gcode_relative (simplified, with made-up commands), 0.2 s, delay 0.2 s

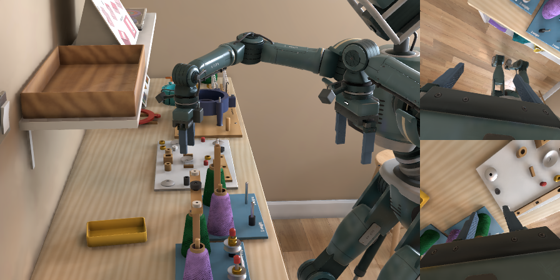R 564 -201 149, 0 0 -100, -53 -85 0, 55. L 307 286 301, 0 0 -100, 0 -100 0, 110. Base. Camera 962 1451 830, -25 -90 -36, -96 27 0

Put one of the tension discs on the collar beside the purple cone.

T1 G91 G1 X15.2 Y-17.0 Z-35.1 A0.1 B-0.1 C-2.4 S55.3
